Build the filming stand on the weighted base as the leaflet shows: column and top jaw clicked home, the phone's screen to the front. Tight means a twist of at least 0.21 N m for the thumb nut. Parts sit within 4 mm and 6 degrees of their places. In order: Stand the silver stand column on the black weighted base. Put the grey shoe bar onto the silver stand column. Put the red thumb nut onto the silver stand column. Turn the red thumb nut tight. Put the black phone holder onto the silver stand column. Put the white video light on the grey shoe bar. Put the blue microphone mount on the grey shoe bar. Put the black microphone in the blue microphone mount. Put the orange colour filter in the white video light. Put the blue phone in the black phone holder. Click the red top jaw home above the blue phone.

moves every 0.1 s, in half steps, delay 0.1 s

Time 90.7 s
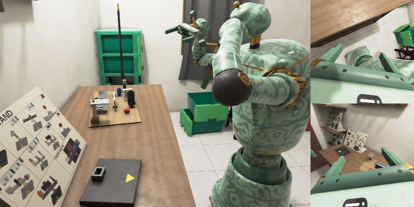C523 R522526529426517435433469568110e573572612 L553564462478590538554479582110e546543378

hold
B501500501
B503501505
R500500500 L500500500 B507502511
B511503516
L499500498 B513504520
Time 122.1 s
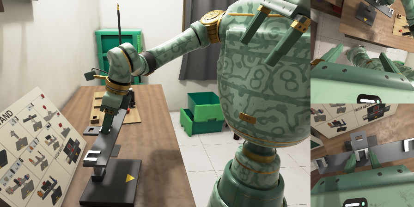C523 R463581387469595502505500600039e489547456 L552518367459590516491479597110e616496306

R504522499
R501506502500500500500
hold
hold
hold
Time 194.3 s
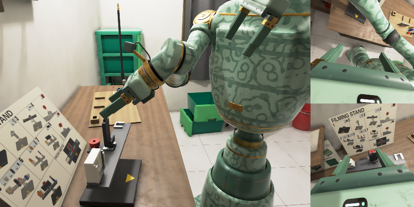C523 R466554382421561504505500600079e518550448 L549518396459590516491479597110e613496338

B472459501
B475462500
B478467500
B482473500
B486479500
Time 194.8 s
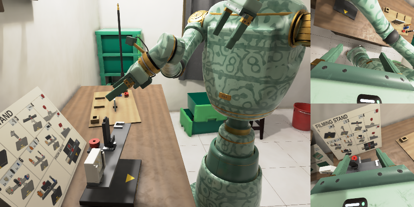C523 R464554406421561503504500600079e516551471 L547518421459590516491479597110e611496361

B491487500
B496494500
hold
hold
hold
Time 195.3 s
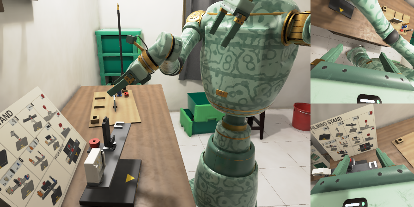C523 R463554412421561503504500600079e516551476 L547518426459590516491479597110e611496365

hold
hold
hold
R485494520500500497471
R470490545
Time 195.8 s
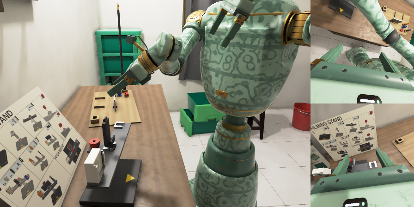C523 R463554412421561503504500600079e515551477 L547518426459590516491479597110e611496365

R457498571499500493500
R451510589498500488500
R451520602496498488500
R456528611492496491500
R461532614491496492500
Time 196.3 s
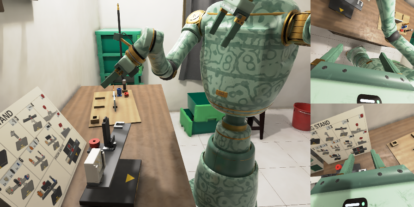C523 R451556434426567500502503600050e508564493 L547518426459590516491479597110e611496365

R464534614488494494500
R470534615486494496500e483546622
R475534615486494499500e489538633
R478536616487494503500
R481536616490496503500
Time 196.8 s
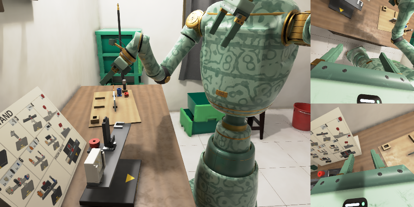C523 R442565465428568487496516599050e505575528 L547518426459590516491479597110e611496365

R487536617494498505500
R489538620495498507500e530494651
R494536619501500507500e540482641
R496536619505502506500e545472628
R498540621508502504500e549464617
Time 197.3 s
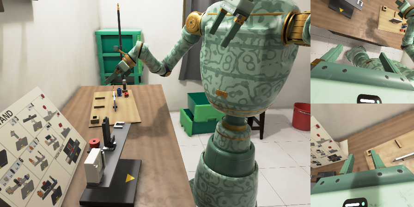C523 R439576498425563483494519598050e514572568 L547518426459590516491479597110e611496365

R500540621510504500500e554462601
R503542621512504498500e558460587
R507542623513504497500e563462575
R510544620512506496500
R512544619512506496500
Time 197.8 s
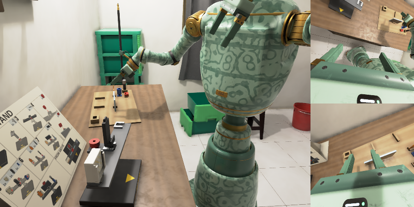C523 R440587530425565491496510599050e530561591 L547518426459590516491479597110e611496365

R512546619510504497500
R513546621509504498500e566472534
R515548620508504501500e564478525
R513548614507502502500e555478520
R511548599505502503500
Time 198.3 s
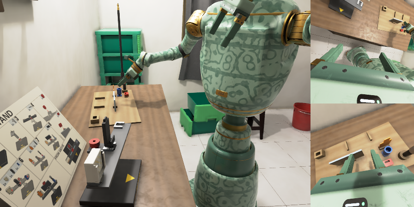C523 R443601566425566499500501600050e547553601 L547518426459590516491479597110e611496365

R510546585
R505538563
R501530543
R499518521
hold
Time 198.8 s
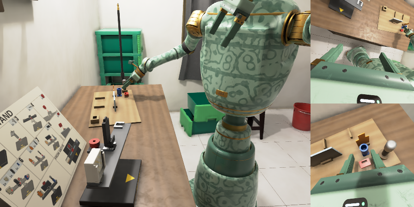C523 R444611581424565500501500600050e551550602 L547518426459590516491479597110e611496365

hold
hold
hold
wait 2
R486510501500502500500
R470522501
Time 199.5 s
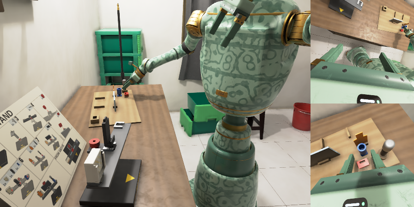C523 R443612581424565501502500600050e549551602 L547518426459590516491479597110e611496365

R462528500502502499500
R464528501
R474520500500502500500
R486514501
R493506501
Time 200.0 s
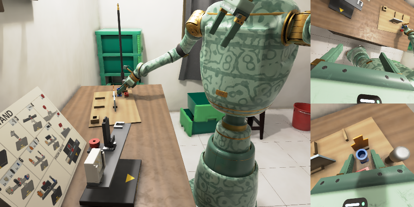C523 R434618581425566502503500600050e541555599 L547518426459590516491479597110e611496365

hold
hold
R500498500500500500460
R500500500500500500460
R500500500500500500471
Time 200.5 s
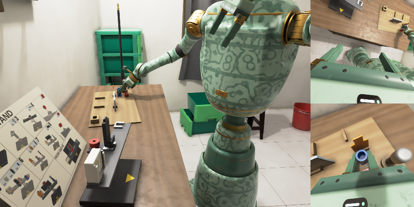C523 R434618581425566502503500600028e540555599 L547518426459590516491479597110e611496365

hold
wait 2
R502480499e504494505
R502460496e506486511
R508442481
R520434461
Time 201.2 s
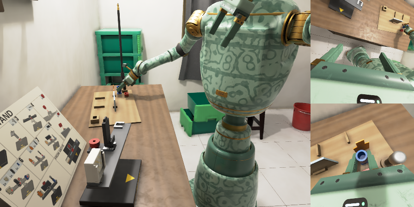C523 R435609578425566502503500600028e542553600 L547518427459590516491479597110e611496365

R528434430499502498500
R534438405496502495500
R534446390493502495500e492524484
R531454382492502496500e480534475
R528458376489502499500e467542465
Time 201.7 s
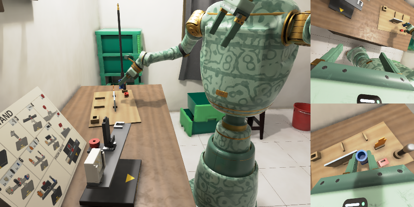C523 R445594551427568500505505600028e542556598 L547518426459590516491479597110e611496365

R524462375487502500500e456546456
R520464373488502502500e450552442
R519466371488502502500e448558426
R520472370487502500500e450562410
R520474370486502499500e454566390
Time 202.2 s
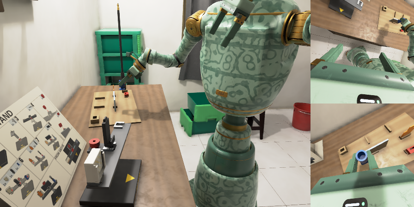C523 R450586520427568495507514599028e529571580 L547518427459590516491479597110e611496365

R517476372489504496500e462564368
R519480374494506492500e470556349
R520482373500508490500e479544329
R521484374504510489500
R524484377510512490500
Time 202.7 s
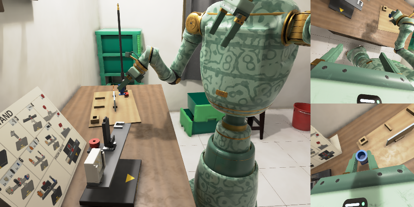C523 R455581485432573498515517597028e522585537 L547518426459590516491479597110e611496365

R527484378514512491500
R528484379517514496500
R529486381517514502500
R529488381516512507500
R532490381514510511500
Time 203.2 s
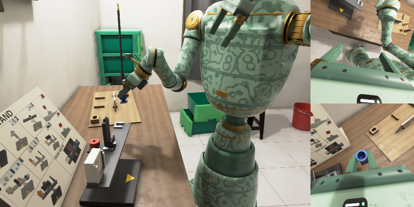C523 R463577452434573518528501596028e525576497 L547518426459590516491479597110e611496365

R538494382509506514500
R542500383504504515500
R540512400500502510500
R535522420
R515534452
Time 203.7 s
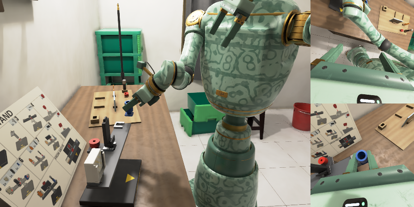C523 R473578423428565526533498594028e530561477 L547518426459590516491479597110e611496365

R496540483
R492530499
R495514504
hold
hold
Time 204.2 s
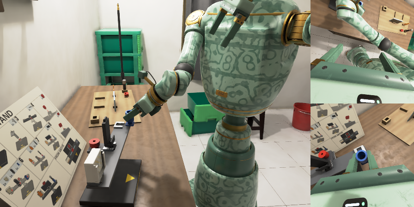C523 R473584420429566525532499595028e528560476 L547518426459590516491479597110e611496365

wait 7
R501498502
hold
hold
hold
R497502500
R494504502496500498500
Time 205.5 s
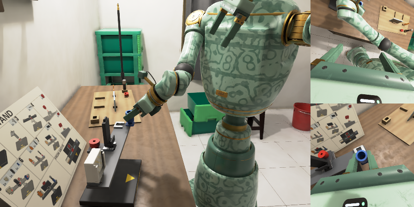C523 R472584420429566525532499595028e528560476 L547518426459590516491479597110e611496365

R494506502
R494506502497500500500
R496504501
R500504500
R501502502
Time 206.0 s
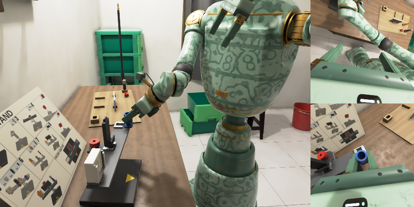C523 R471586420429567523532501595028e527561477 L547518426459590516491479597110e611496365

R501502502
hold
R500502500
R500504500
R501500502
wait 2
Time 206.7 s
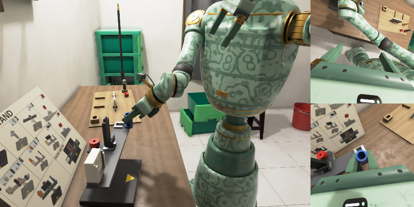C523 R471586420429567523532501595028e527561478 L547518426459590516491479597110e611496365

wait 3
R498500501
R496500501499500498500
R491500502
R488500502500500497500
R488500502
